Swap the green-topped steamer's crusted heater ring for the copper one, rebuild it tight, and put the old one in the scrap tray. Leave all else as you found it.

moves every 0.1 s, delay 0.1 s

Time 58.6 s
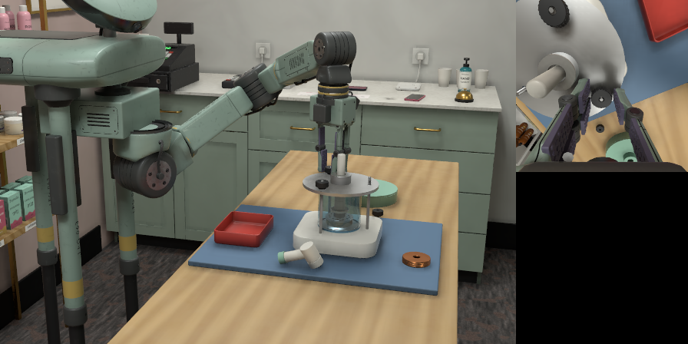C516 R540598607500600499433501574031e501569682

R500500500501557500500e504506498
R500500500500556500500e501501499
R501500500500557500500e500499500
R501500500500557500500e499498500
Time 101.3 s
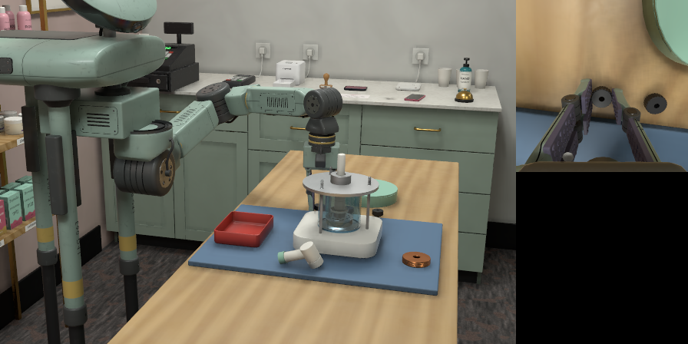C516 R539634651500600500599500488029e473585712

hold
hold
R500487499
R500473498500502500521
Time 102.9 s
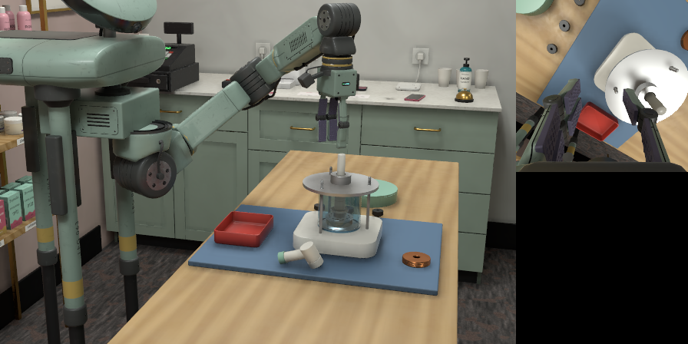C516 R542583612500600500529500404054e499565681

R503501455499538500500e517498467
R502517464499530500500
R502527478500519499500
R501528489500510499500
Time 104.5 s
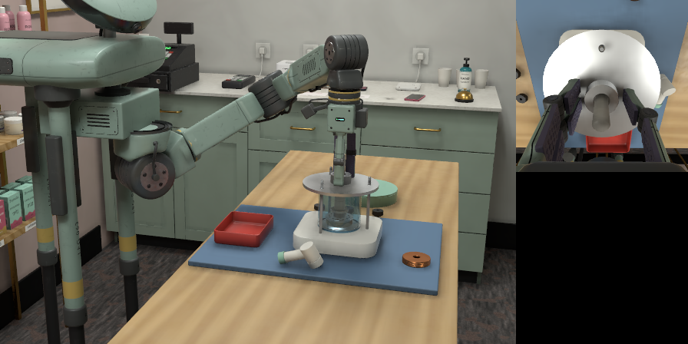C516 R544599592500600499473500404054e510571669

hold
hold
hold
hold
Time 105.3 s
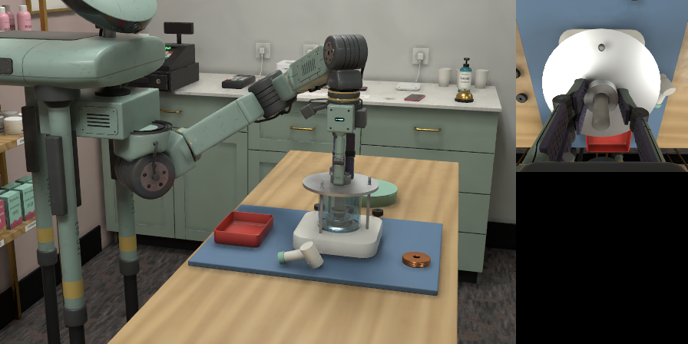C516 R544599592500600499473500404040e510571669

hold
R500488500
R500475500
R500464500
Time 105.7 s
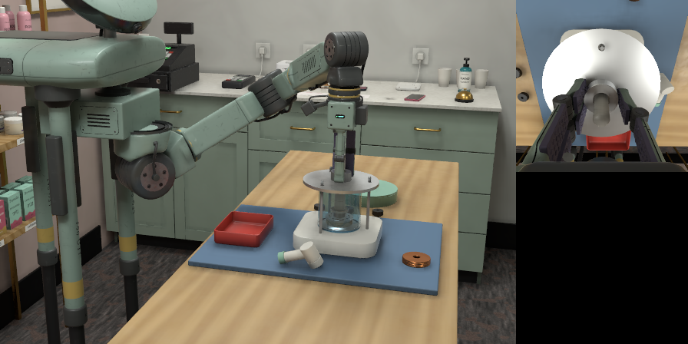C516 R544595592500600499473499404040e510571669

R500459501
R499461504500499500500e488474490
R498465510500498500500e482471498
R495478527500496500500e479481516
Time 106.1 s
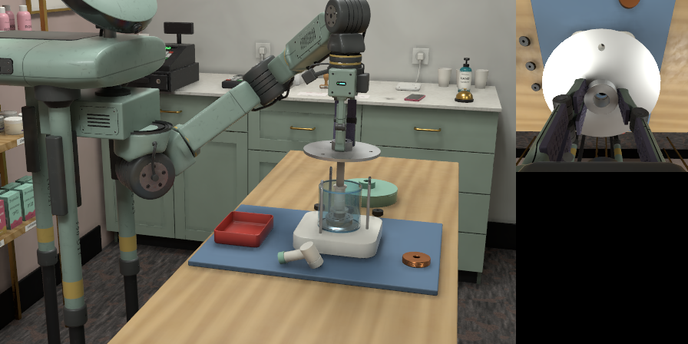C516 R544580594500600500474499404040e507562664

R493490542500494500500e477492532
R492503550500493500500e477503541
R491510553500493501500e477509543
R490515551501494501500e478514542
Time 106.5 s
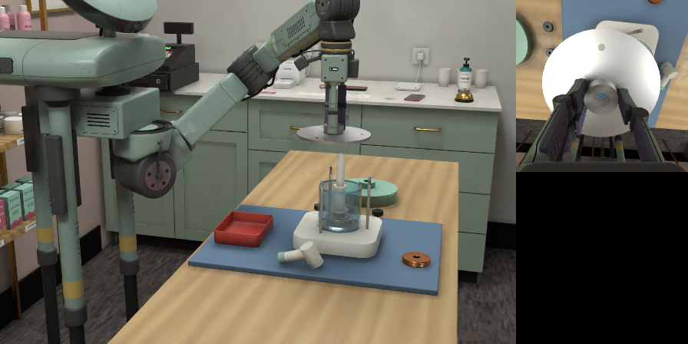C516 R540577611501600499482499402040e497558676

R490519552501493501500e476517541
R491520550500493500500e475519539
R492522550500493500500e474521537
R492523549500494501500e472518533
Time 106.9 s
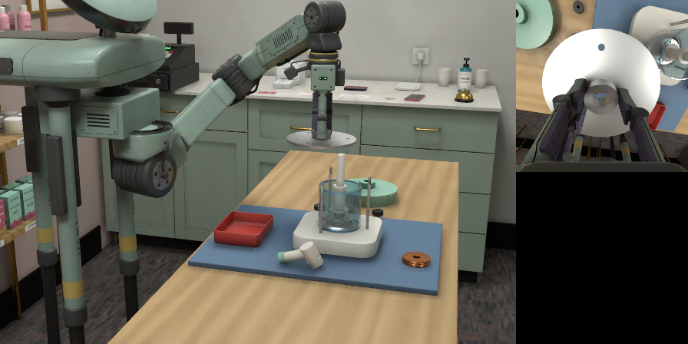C516 R536585633501600499492499400040e486565693

R491525548501494501500e465513530
R491525547501493500500e462510527
R491526546500493500500e463512524
R492528545500494500500e460506520
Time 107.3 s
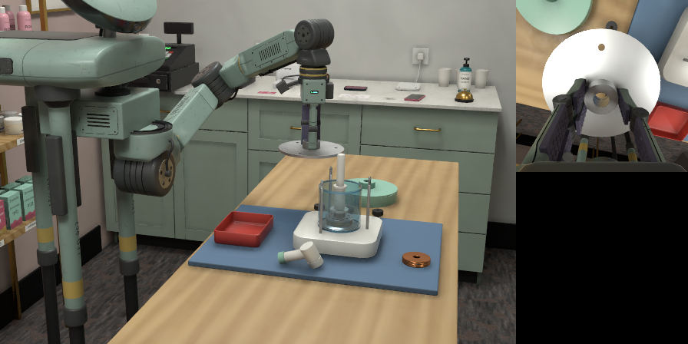C516 R532597654500600500502500400040e472572707

R492529544500494500500e462508517
R492529543500494500500e468516516
R492532542500495500500e471520515
R493536540500495500500e468509510
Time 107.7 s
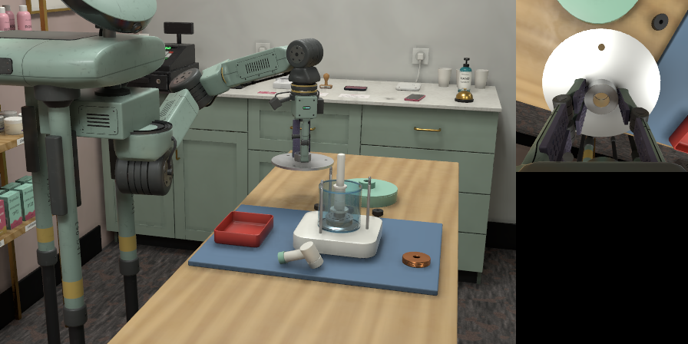C516 R529610672501600499511499401040e456577715

R493538537501495500500e470508508
R494538529501496500500e479514507
R496537520500497500500
R498529510
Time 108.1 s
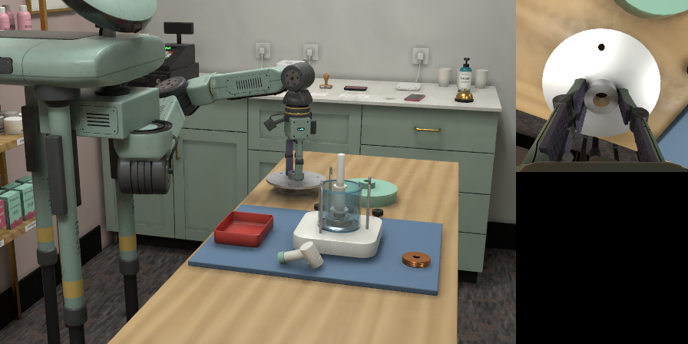C516 R526627686500600499517499401040e444583719

R499516503
R500506500
hold
hold
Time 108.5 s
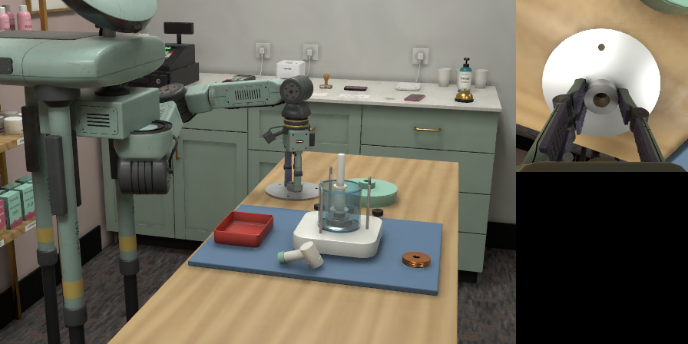C516 R526633688501600499518499402040e442588720

R500501500500500500514
hold
hold
hold
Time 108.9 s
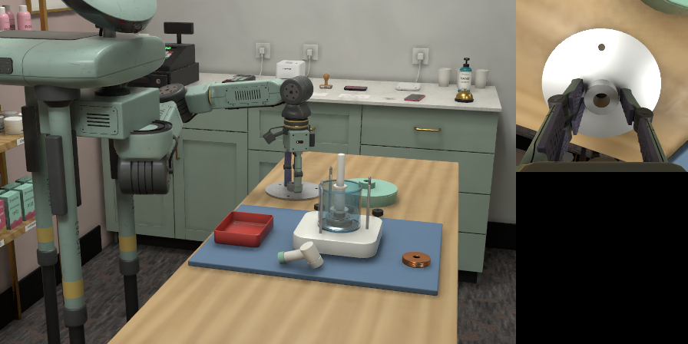C516 R526633688501600500518500402051e442588720

hold
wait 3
R500489500
R501477498500500500476
R502466489500502500500
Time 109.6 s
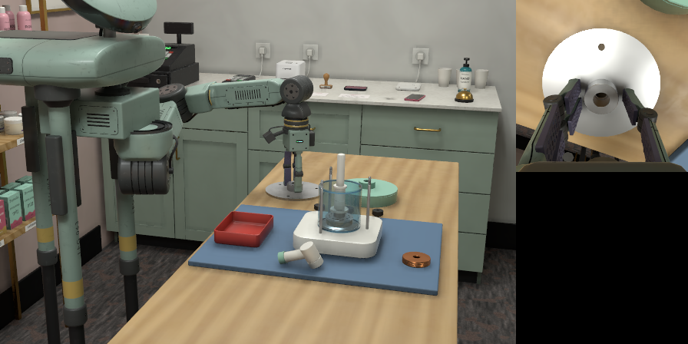C516 R526632688501600499518499402054e442587720

R504462478500504500500
R505461469500505501500
R507462463500506501500e523474487
R508464459500507500500e525477486
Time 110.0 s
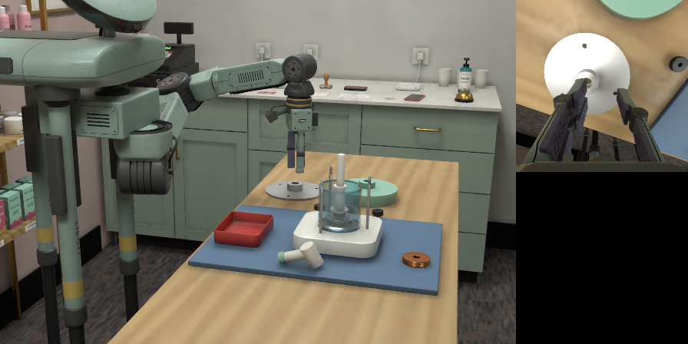C516 R527616680500600499513499401034e448579717

R508466457500507500500e532486486
R508469456500508500500e539495486
R509470453500508500500e543497484
R508473453500508500500e541495480
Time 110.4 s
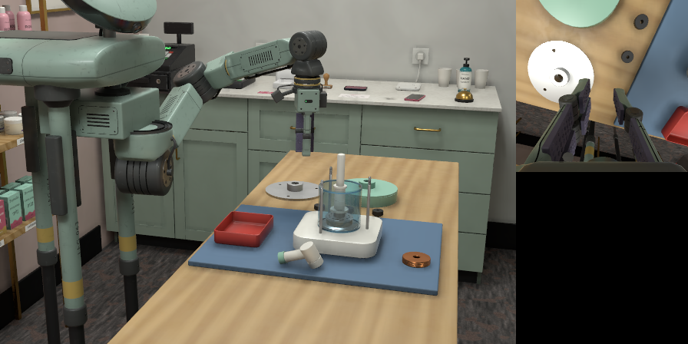C516 R531601662500600500502500400030e462572711

R508475452500508500500e541493476
R509477451499508500500e538490472
R509479451499508500500e533485469
R509481450500509500500e530483466
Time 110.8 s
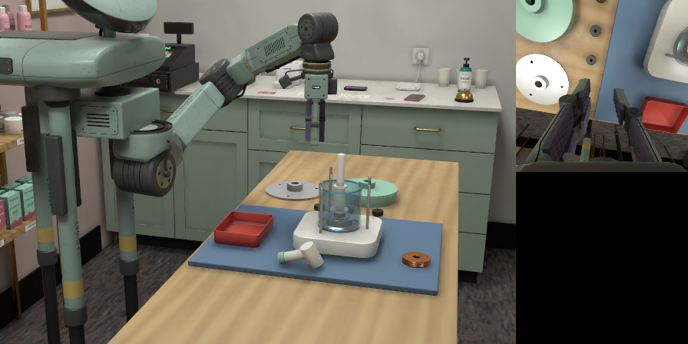C516 R535590641500600500490500400030e480569701

R509483448500509500500e528483463
R510487447500509500500e530490462
R510489446499509499500e531494460
R510493447499509499500
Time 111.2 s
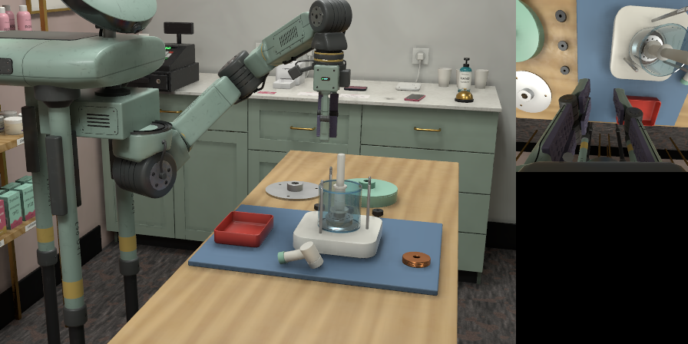C516 R539582619499600500477500403030e493562685

R509495448500509500500
R508498455500508500500
R506500465499506499500
R503501482499503499500
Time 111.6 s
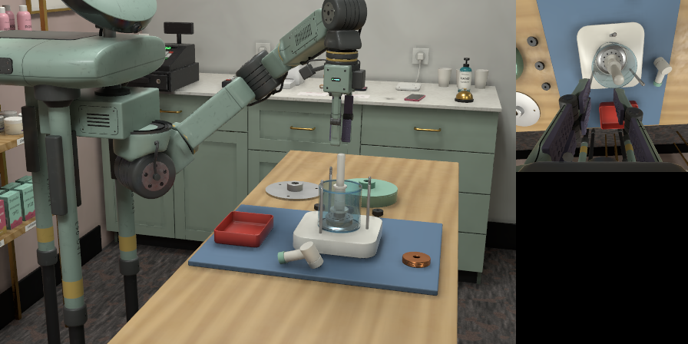C516 R543580597499600500465500406030e504560667

R501501495
hold
R500500500
R500501500
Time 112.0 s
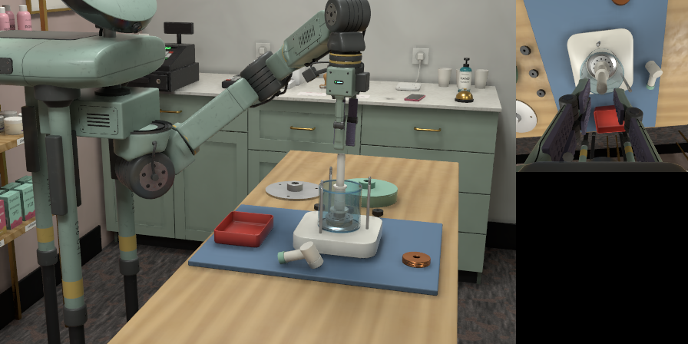C516 R544580593500600500462500407030e505560664

R500509500500501500500
R500518500
R500525500
R500528500e502510510
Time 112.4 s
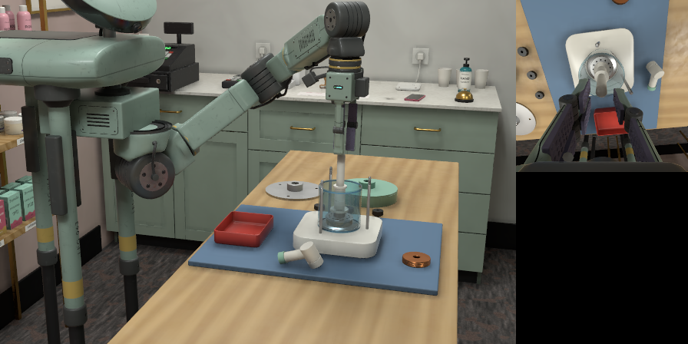C516 R544584592500600500462500408030e506562665

R500528500
R500526500
R500519500
R500512500
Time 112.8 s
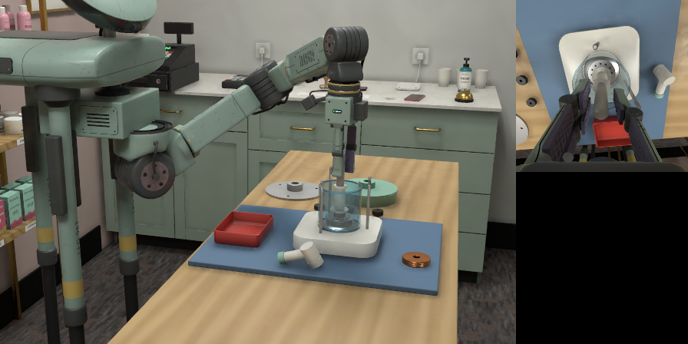C516 R543596592500600500462500408030e507566669

hold
R500501500
R500500500500500500477
hold
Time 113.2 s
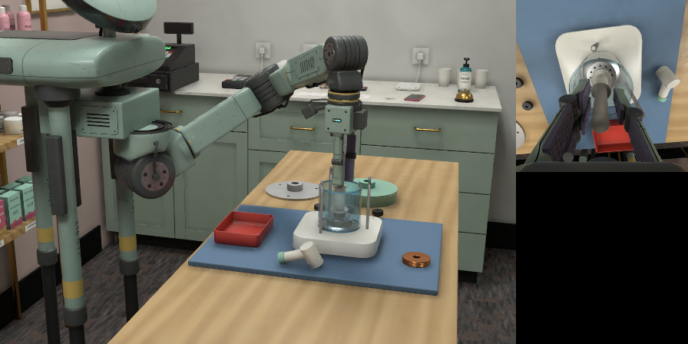C516 R543599592500600500462500408030e508568670

hold
hold
hold
hold
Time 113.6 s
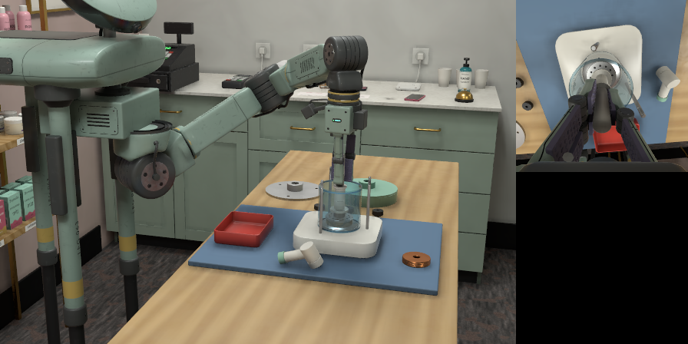C516 R543599592500600500462500408014e508568670

hold
hold
hold
hold
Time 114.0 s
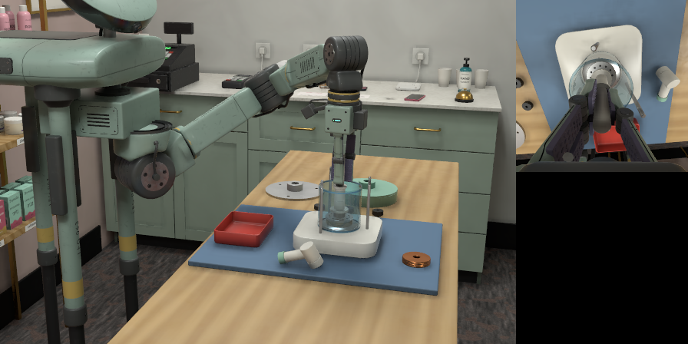C516 R543599592500600500462500408013e508568670

R500488500
R500475500
R500465500
R500460500
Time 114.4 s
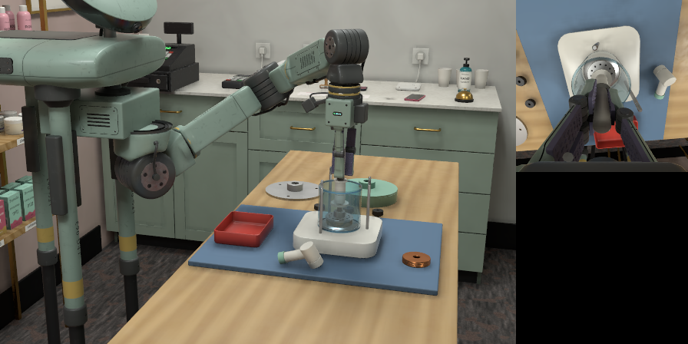C516 R544594592500600500462500408013e507566668

R499460499
R498465496
R493476482
R488489468
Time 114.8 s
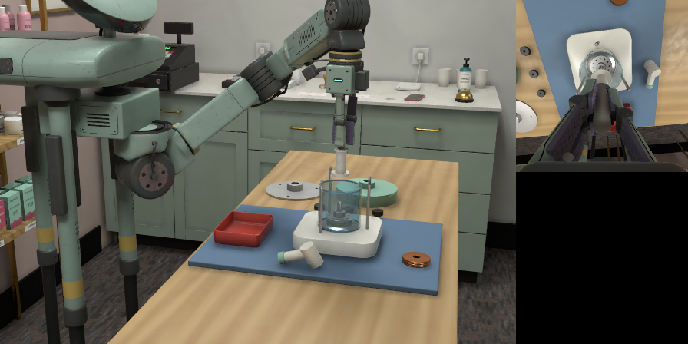C516 R543578592500600499462499408013e505559662

R484501457
R482509452
R481517451
R482521453
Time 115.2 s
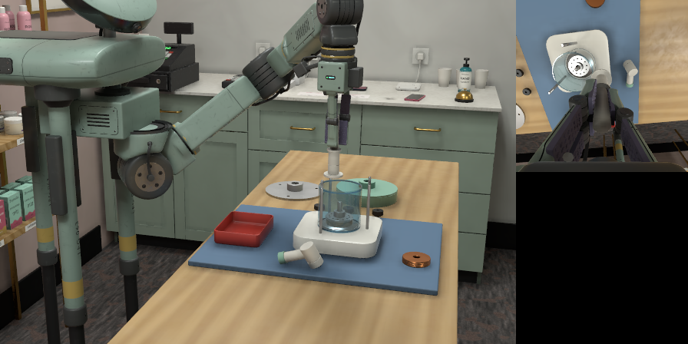C516 R537577575500600500462500408013e507556650

R483526454
R483530456e515519471
R484534460e516524473
R486538462499500500500
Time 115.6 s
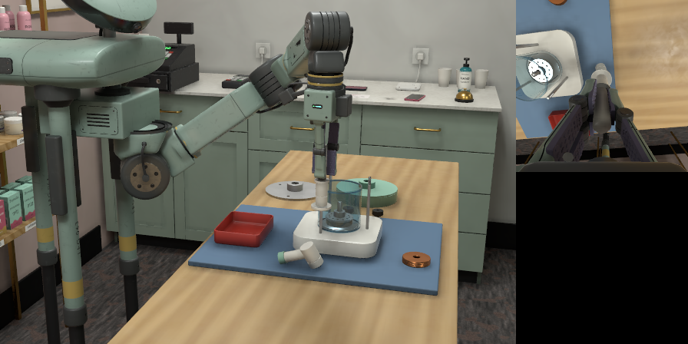C516 R530587556500600500462500408013e512560637

R488542467
R490545473
R493547482
R496543490
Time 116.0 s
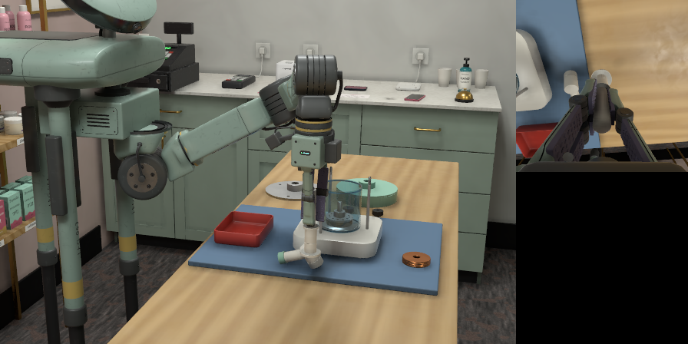C516 R524605541500600500462500408013e517569627

R498531496
R500518499
R500507500
hold
